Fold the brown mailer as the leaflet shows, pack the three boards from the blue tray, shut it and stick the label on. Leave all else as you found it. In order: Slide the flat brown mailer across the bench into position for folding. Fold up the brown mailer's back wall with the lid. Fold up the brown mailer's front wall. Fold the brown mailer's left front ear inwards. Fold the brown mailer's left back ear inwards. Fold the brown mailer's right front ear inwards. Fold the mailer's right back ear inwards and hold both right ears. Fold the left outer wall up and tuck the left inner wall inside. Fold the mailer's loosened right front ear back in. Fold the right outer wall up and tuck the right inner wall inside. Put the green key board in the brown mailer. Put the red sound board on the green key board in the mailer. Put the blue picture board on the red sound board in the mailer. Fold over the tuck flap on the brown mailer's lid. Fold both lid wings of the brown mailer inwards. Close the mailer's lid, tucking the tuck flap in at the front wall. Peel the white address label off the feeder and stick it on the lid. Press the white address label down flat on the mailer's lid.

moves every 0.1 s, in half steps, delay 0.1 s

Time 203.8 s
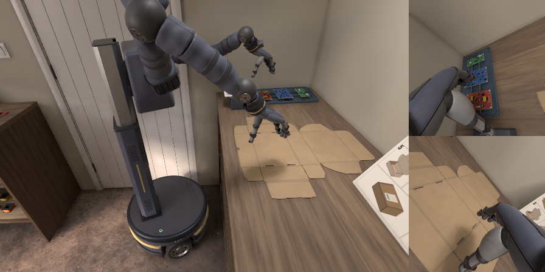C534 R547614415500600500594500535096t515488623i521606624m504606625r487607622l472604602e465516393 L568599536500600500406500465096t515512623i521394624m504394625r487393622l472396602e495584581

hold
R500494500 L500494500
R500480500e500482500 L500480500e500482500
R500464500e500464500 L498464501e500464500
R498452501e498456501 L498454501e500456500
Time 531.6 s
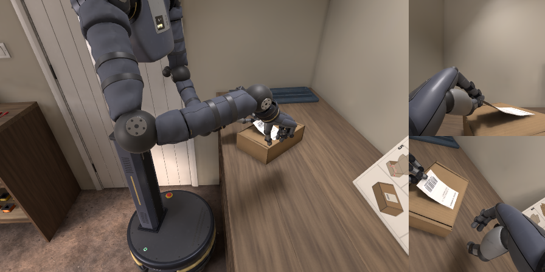C534 R551611404501600507587495549028t515525624i524569626m507569625r490540566l479539559e459566352 L546618453594532486465584458000t513457624i521451625m507450624r490457556l478458551e464588515

R515508547 L504500502500504500500t504479491
R522512569 L506500506500506500500
R524512575 L505500508500506500500
R524512575 L504500507500504500500t502480491
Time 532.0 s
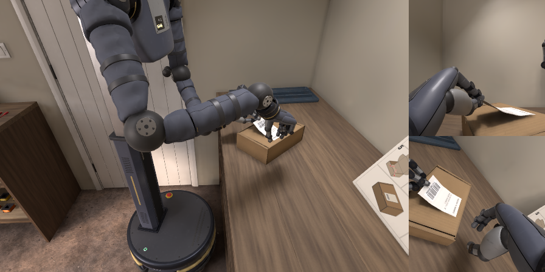C534 R554613412501600508587495549028t515525624i524569626m507569625r490540566l479539559e463569358 L546618454593532483464584459000t513457624i521451625m507450624r490457556l478458551e465588517

R523512573
R523514573 Lt504479491
R523512571
R518516559
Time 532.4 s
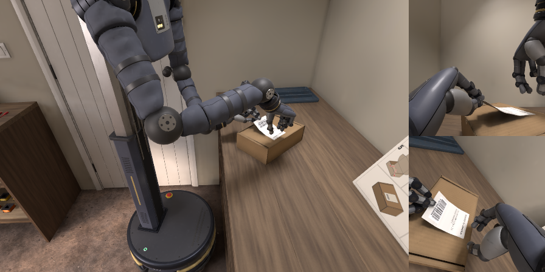C534 R560616431501600507587496549028t515525624i524569626m507569625r490540566l479539559e473573373 L547618454593532482463584460000t513457624i521451625m507450624r490457556l478458551e465588518

R510524539 Lt502480491
R503528519
R497528507 Lt504479491
R497526502
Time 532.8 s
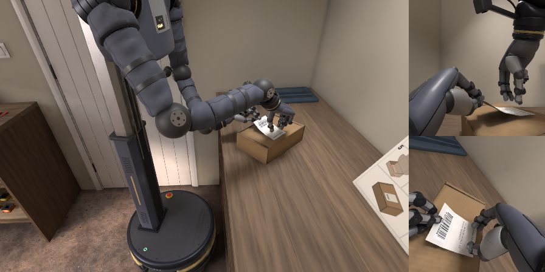C534 R562620438501600507587496549028t515525624i524569626m507569625r490540566l479539559e474574378 L547618455593532482463584460000t513457624i521451625m507450624r490457556l478458551e465588518

R498526501
R499520503 Lt502480491
hold
Lt501480491i500512495
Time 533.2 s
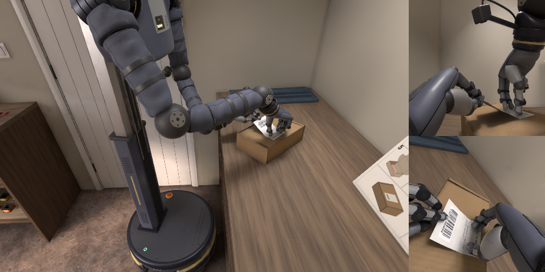C534 R562625439501600507587495549029t515525624i524569626m507569625r490540566l479539559e474575379 L547618454593532482463584460000t513457624i521451625m507450624r490457556l478458551e465588518

Rm499500500 Lt504479491
Rt501500501 Li498511495
L500500500t502483493i497506498m499507496
hold
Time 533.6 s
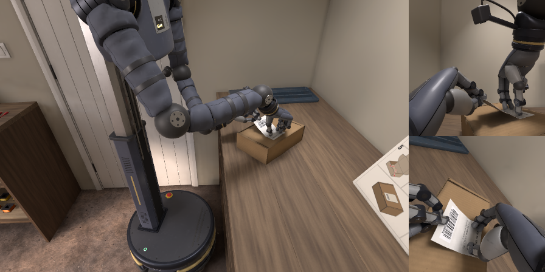C534 R562625439501600507587495549029t514525624i524569626m506569625r490540566l479539559e474575379 L547618454593532482463584460000t515456624i526453625m507450624r490457556l478458551e465588518

Lt501491497i499504499m499504498
Lt500501500i500501500m500501500
Lt500502500i500499500m500499500
Lt500503500i500497501m501497500
